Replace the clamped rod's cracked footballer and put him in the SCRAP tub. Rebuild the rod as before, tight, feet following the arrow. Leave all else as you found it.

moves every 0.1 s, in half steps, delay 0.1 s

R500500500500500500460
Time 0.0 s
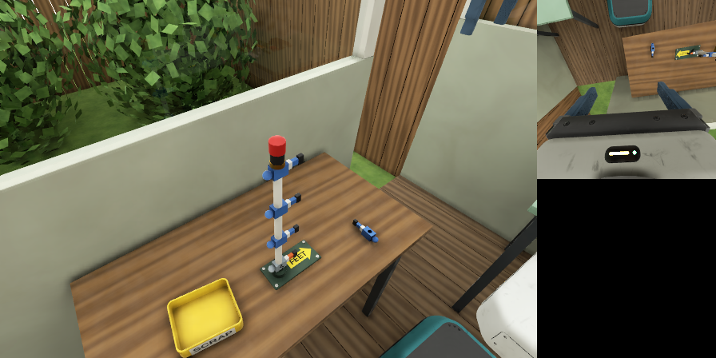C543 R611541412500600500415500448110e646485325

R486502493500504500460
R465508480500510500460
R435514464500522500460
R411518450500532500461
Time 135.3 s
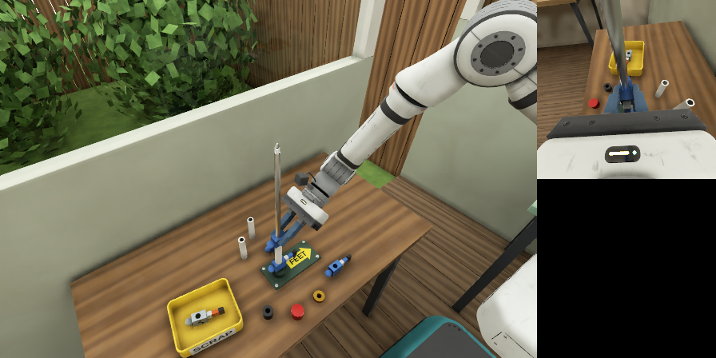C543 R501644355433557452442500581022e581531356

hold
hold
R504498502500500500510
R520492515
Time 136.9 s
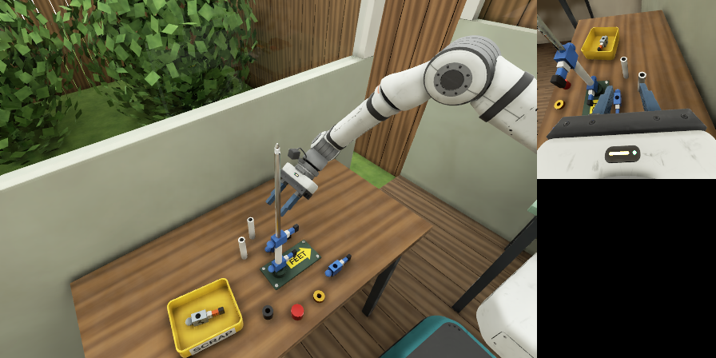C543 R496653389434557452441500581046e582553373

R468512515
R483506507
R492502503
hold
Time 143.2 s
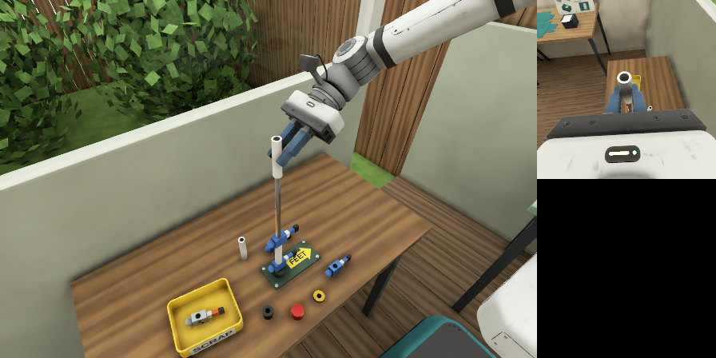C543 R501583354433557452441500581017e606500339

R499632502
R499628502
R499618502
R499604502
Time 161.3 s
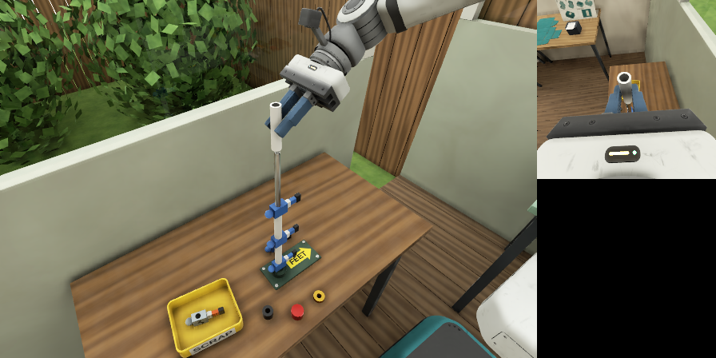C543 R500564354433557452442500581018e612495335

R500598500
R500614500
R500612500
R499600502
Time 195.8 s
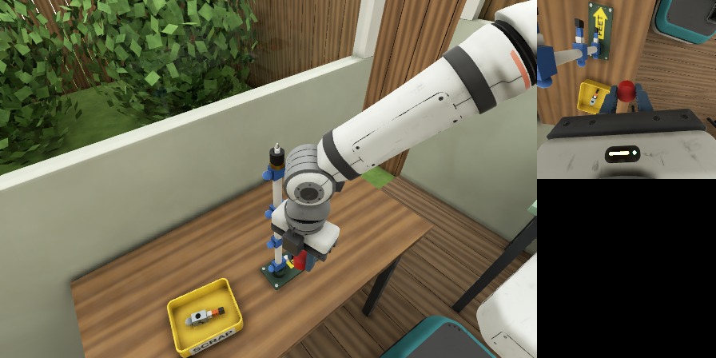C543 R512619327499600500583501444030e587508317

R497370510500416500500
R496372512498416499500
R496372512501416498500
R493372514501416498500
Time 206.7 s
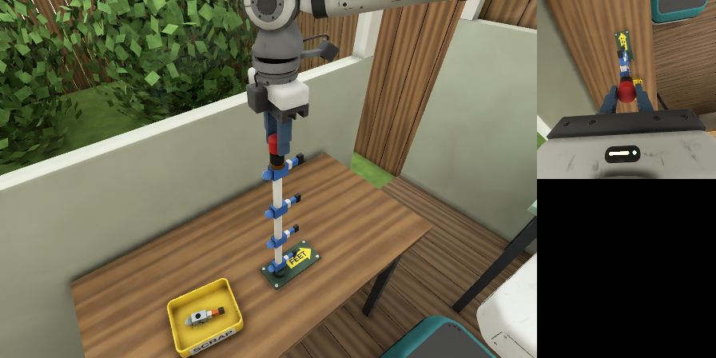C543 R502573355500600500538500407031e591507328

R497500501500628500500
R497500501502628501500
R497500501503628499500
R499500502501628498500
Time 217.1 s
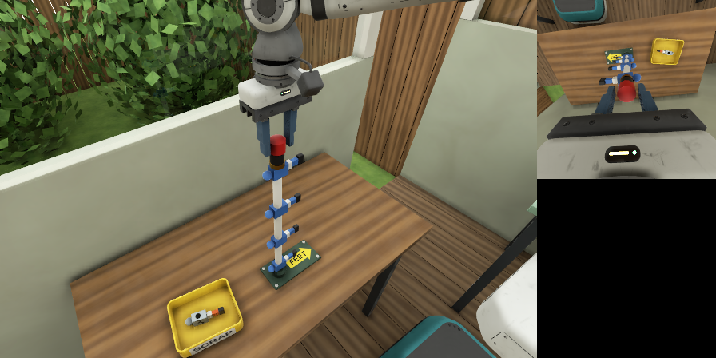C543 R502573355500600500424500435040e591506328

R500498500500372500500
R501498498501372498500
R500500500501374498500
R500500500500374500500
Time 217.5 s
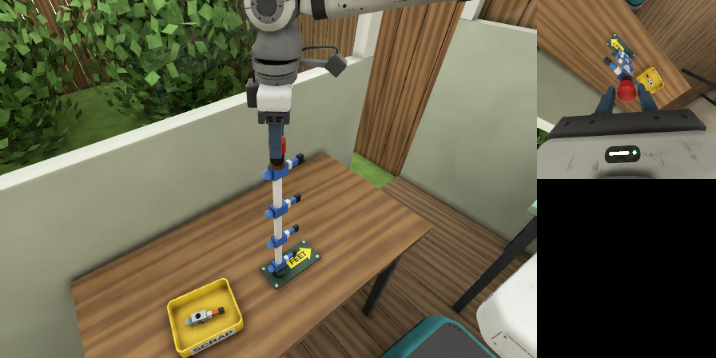C543 R502573355500600500513500401040e591507328

R500500500498372499500
R502500501500372500500
R500500500500372500500
R500498500500372500500
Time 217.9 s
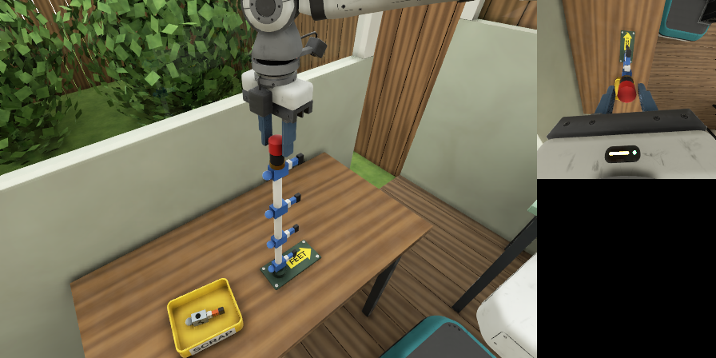C543 R502573355500600500585500447040e591507328

R500498500500372500500
R500500500500372500500
R501500498500372500500
R501500498500372500500
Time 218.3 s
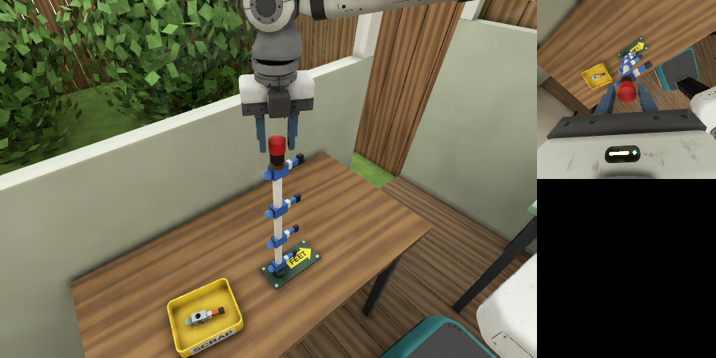C543 R502573355500600500598500522040e591507328

R500500500500380500460
R500500500500422500500
R502500501500468500500
hold
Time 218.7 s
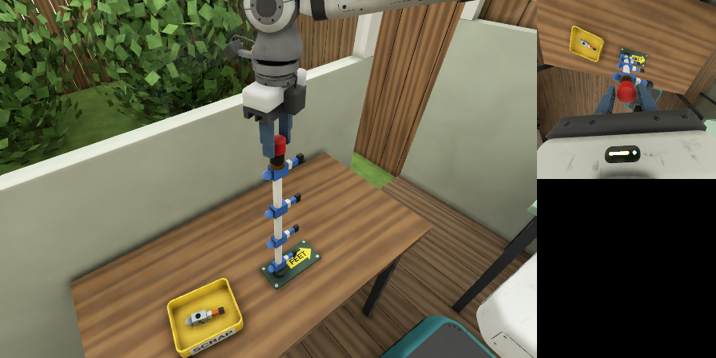C543 R502573355500600500555500583039e591506328

R500498500
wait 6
R500496500
hold
hold
R500496500500548500500
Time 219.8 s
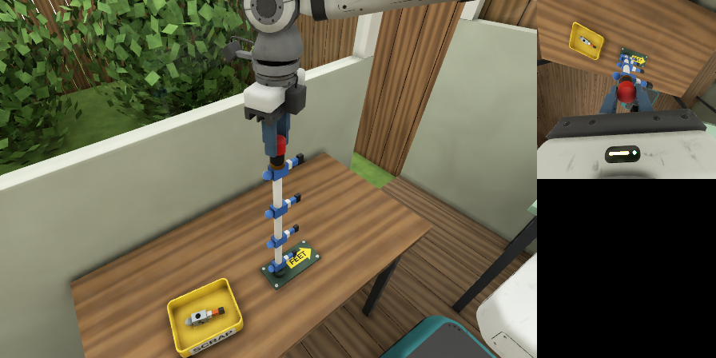C543 R502573355499600500553500585030e591506328

R500496500500598500500
R500496500500626500500
R500496500500628500500
R500496500500628500500
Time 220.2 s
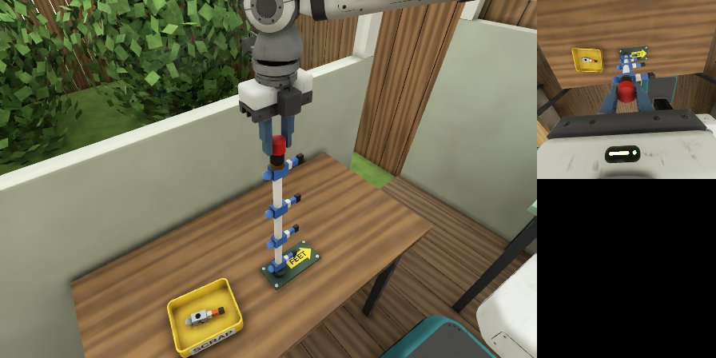C543 R502573355500600500589500546030e591506328

R500496500500628500500
R500496500500628500500
R500496500500628500500
R500496500500628500500
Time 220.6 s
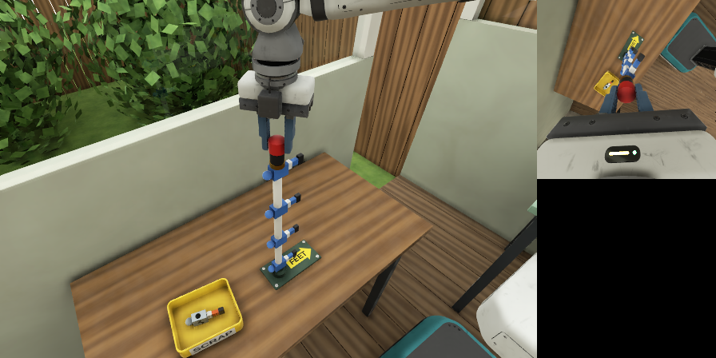C543 R502573355500600500592500460030e591506328

R500496500500628500500
R499496502500628500500
R499496502500628500500
R499496502500628500500
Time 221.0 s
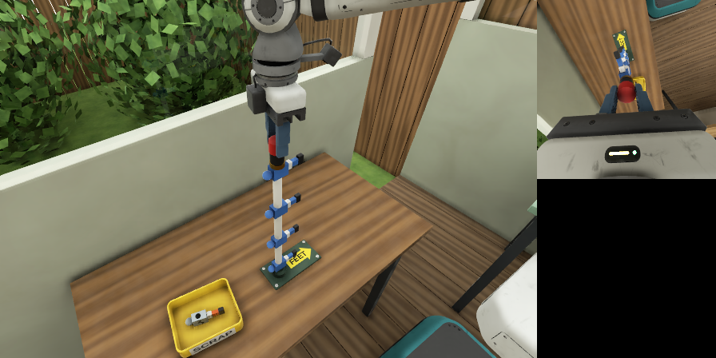C543 R502573355500600500527500404030e591506328

R499496502500628500500
R499496502500628500500
R499496502501628498500
R499496502501628498500
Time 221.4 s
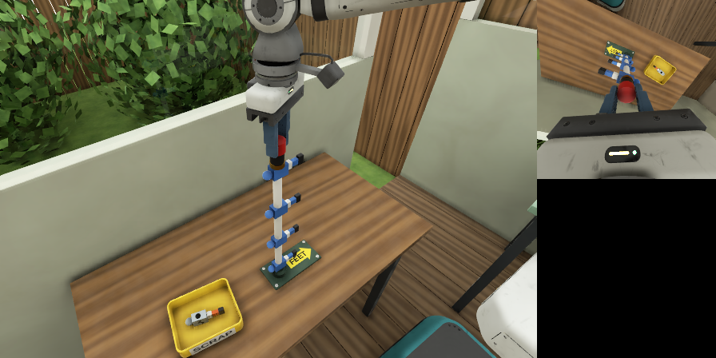C543 R502573355500600500443499418030e591506328

R499496502503628499500
R499496502503628499500
R499496502503628499500
R499496502501628498500
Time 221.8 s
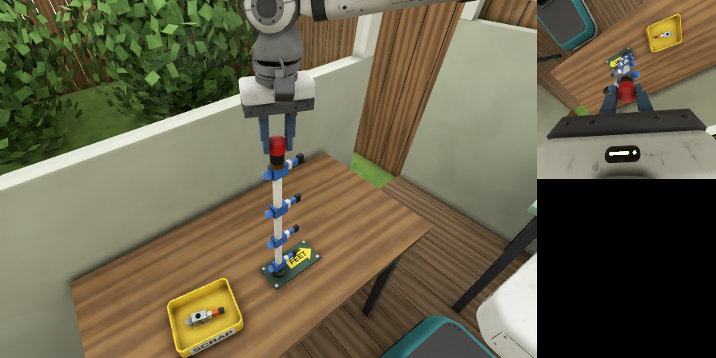C543 R502574355500600500400499493030e591506328

R499496502500628500500
R501496503500628500500
R501496503500628500500
R501496503500628500500
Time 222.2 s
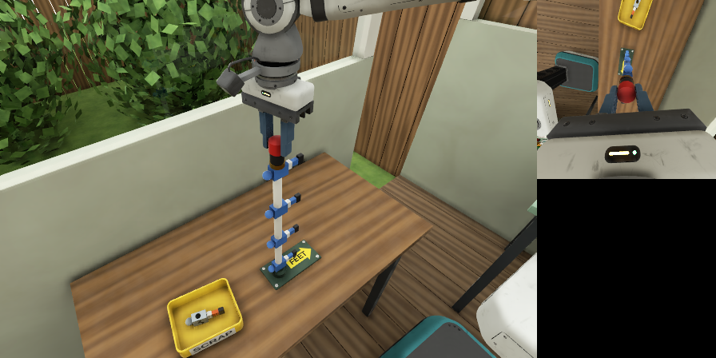C543 R502574355499600500431500572030e591506328

R501496503500620500500
R501496503500580500500
hold
hold
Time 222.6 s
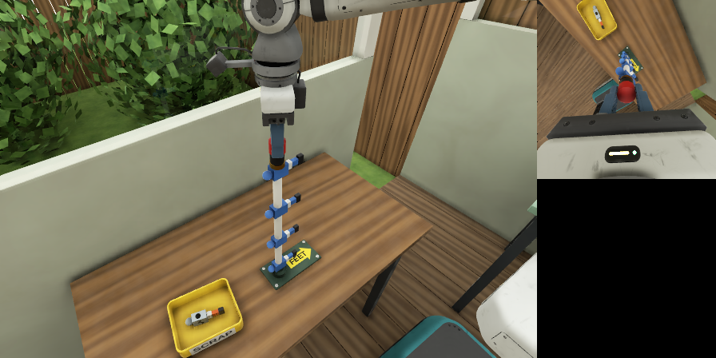C543 R502574355499600500503500600030e591506328

hold
R502496501500500500510
hold
hold
R500500500
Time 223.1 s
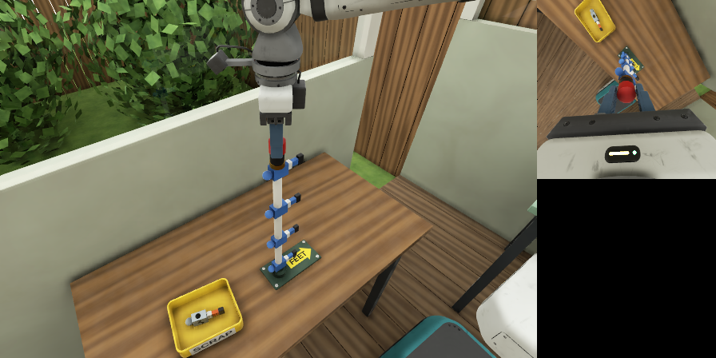C543 R502573355499600500504500600038e591506328

R498502499501474498500
R500500500501428498500
R500500500500392500500
R500500500500378500500
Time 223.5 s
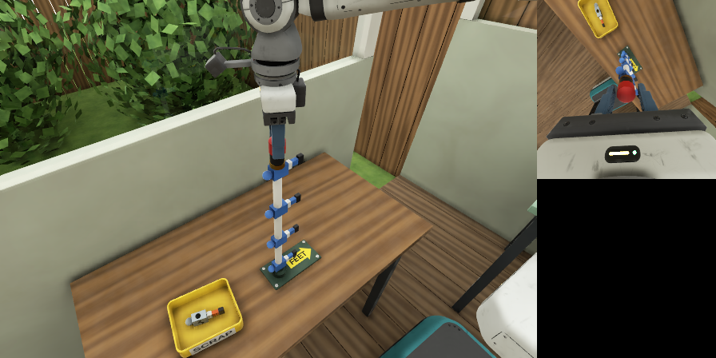C543 R502573355500600500483500599040e591507328

R500500500498376499500
R500498500498376499500
R500500500498378499500
R502500501500378500500
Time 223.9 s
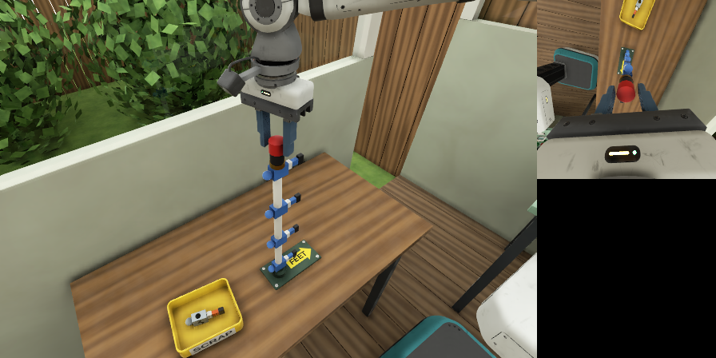C543 R502573355500600500410500543040e591507328

R501500498500376500500
R500498500500376500500
R500498500500376500500
R500500500500376500500
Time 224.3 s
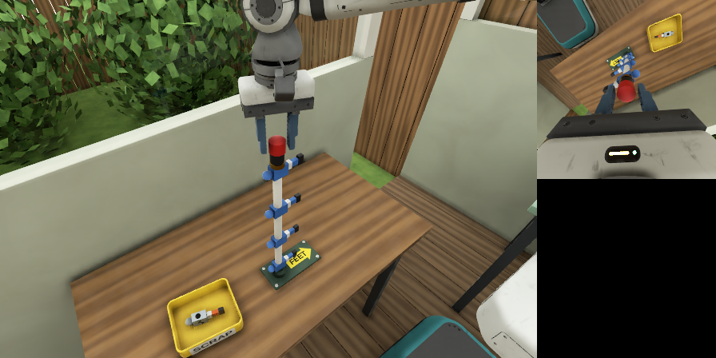C543 R502573355500600500405500470040e591507328

R500500500498376499500
R500500500498376499500
R500500500500376500500
R501500498500376500500
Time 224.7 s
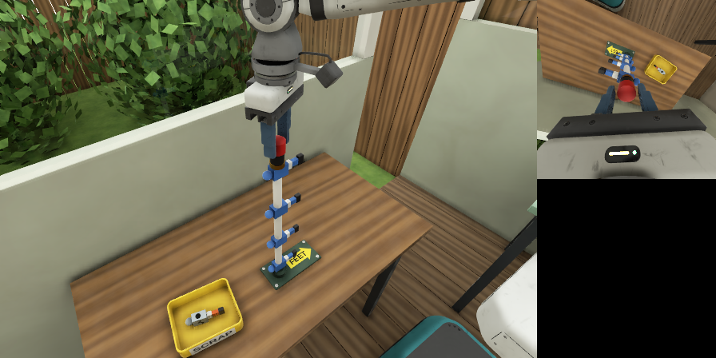C543 R502573355500600500470500404040e591507328

R501498498500376500500
R500498500500378500500
R499500502500378500500
R502500501500376500500
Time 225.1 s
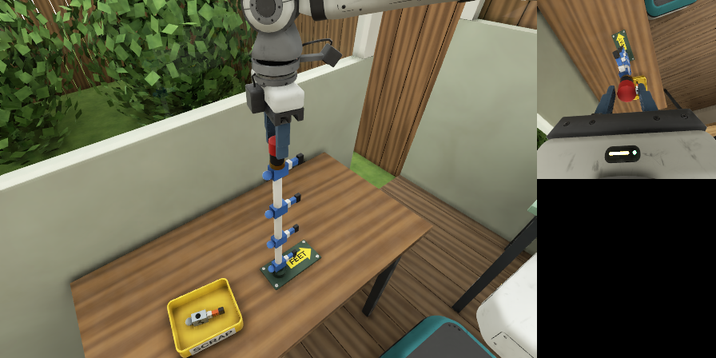C543 R502573355500600500543500410040e591507328

R500500500500376500500
R500498500500376500500
R501498498500402500460
R501500498500448500500
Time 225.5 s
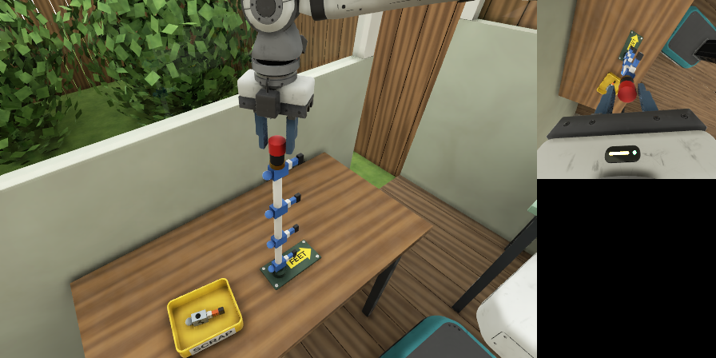C543 R502573355500600500599500483040e591507328

R500500500500484500500
hold
hold
hold
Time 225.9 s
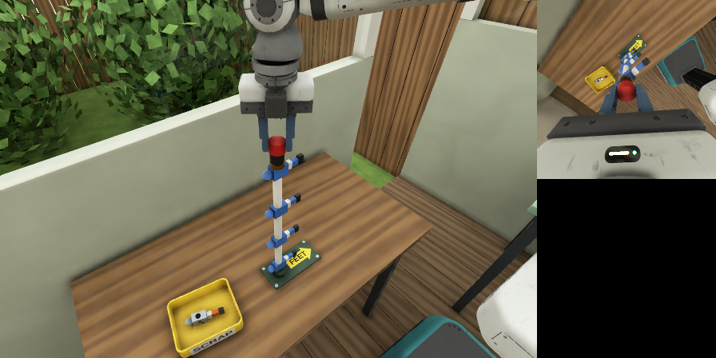C543 R502573355500600500600500497031e591507328

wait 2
R499500502500548500500
R499500502500594500500
R499500502500620500500
R499500502500622500500
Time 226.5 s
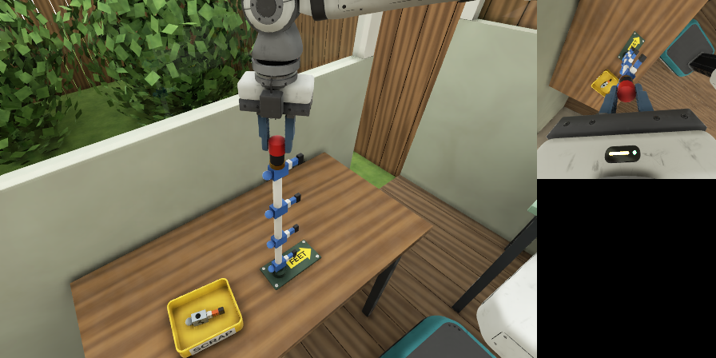C543 R502573355500600500595500468030e591507328

R499500502500624500500
R499500502502624501500
R499500502502624501500
R499500502500622500500
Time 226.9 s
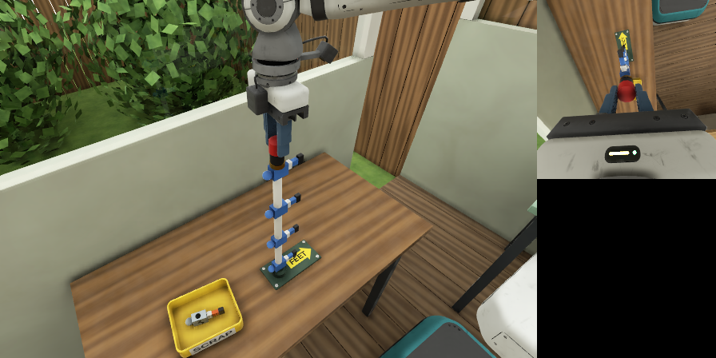C543 R502573355500600500540500408030e591507328

R499500502500622500500
R499500502501622498500
R499500502501622498500
R499500502503622499500
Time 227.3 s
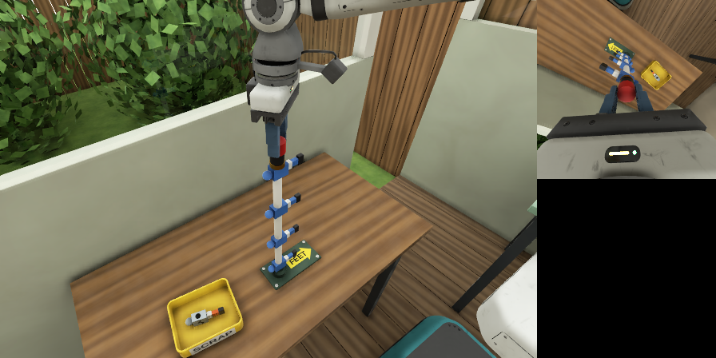C543 R502573355500600499458499409030e591507328

R499500502503622499500
R499500502503622499500
R499500502503622499500
R499500502501622498500
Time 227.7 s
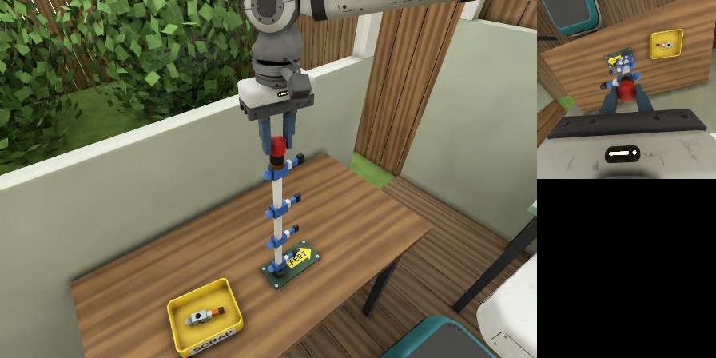C543 R502573355499600499405499470030e591507328

R499500502501622498500
R499500502501622498500
R499500502501622498500
R499500502501614498500
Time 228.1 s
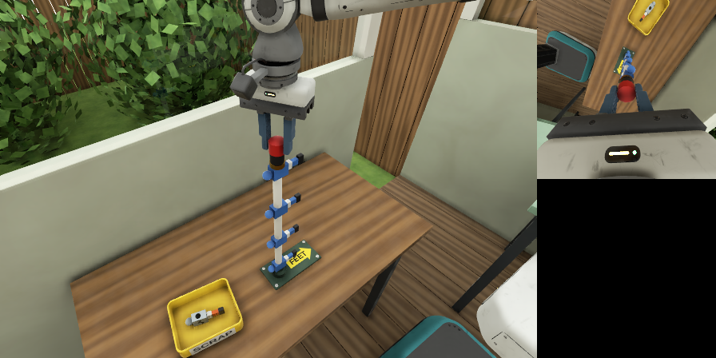C543 R502573355499600500420500560030e591507328

R499500502500576500500
R500500500500536500500
hold
hold
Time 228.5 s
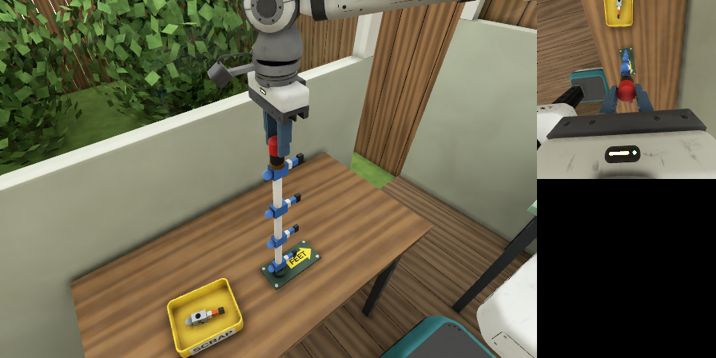C543 R502573355500600500451500587031e591507328

R499500502500504500516
hold
hold
hold
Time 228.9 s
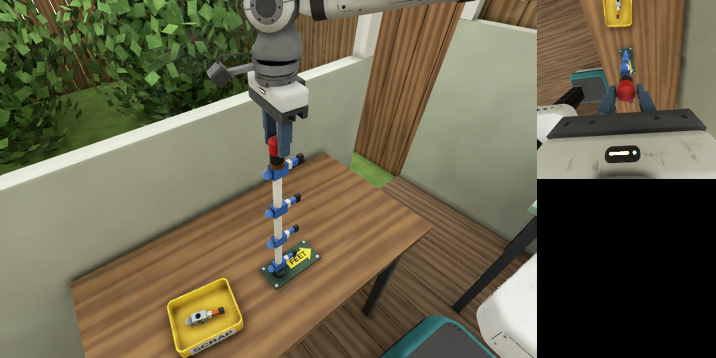C543 R502573355500600500452500588041e591507328

R501496498500502500533
R501474498
R503448499
R516424495
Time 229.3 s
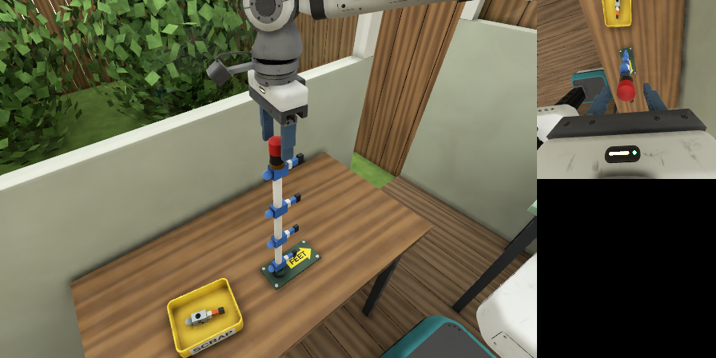C543 R502570355500600500453500588069e591506328

R535418489
R558422483
R575434478
R576448479
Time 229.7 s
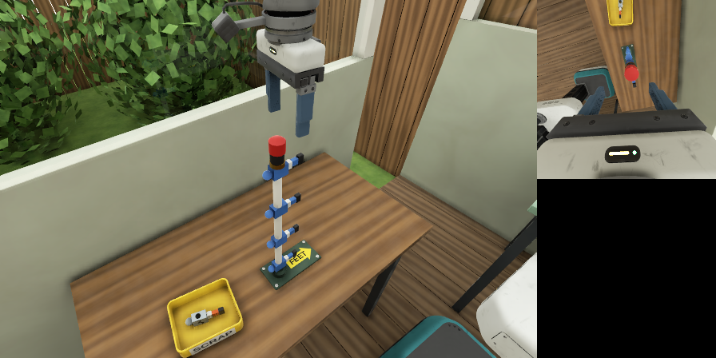C543 R508557353500600500453500588079e597501326

R566456480
R548468486
R532478490
R516490495
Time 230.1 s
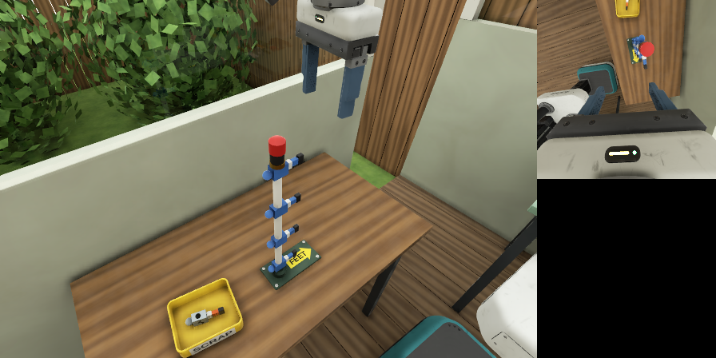C543 R522547349500600500453500588079e612493321

hold
R500500500
hold
hold
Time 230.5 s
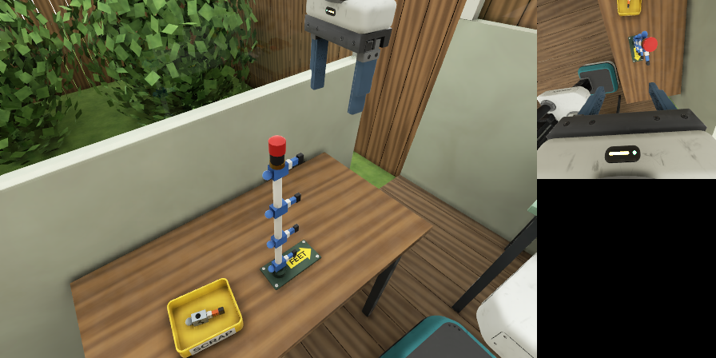C543 R523546348500600500453500588079e613492321

hold
hold
hold
hold
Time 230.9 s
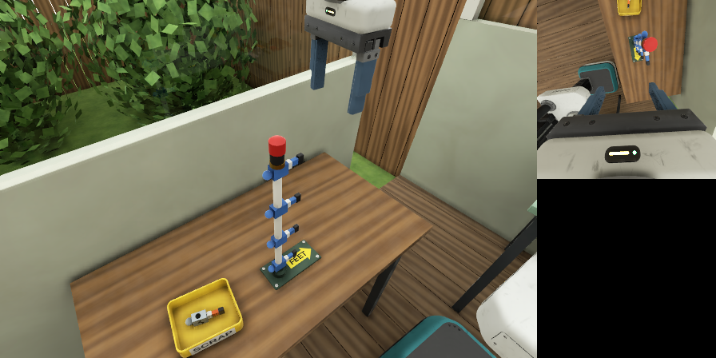C543 R523546348500600500453500588079e613492321

hold
hold
hold
hold
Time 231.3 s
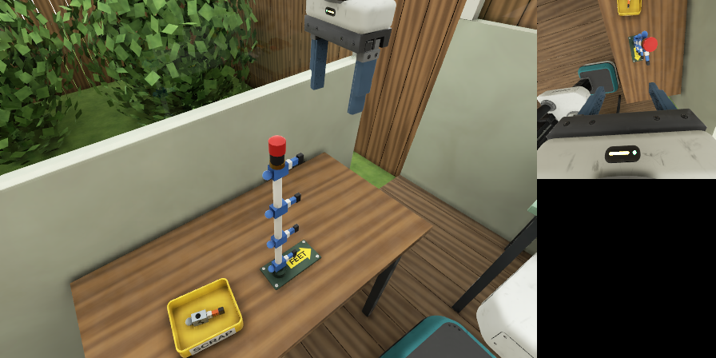C543 R523546348500600500453500588079e613492321

done
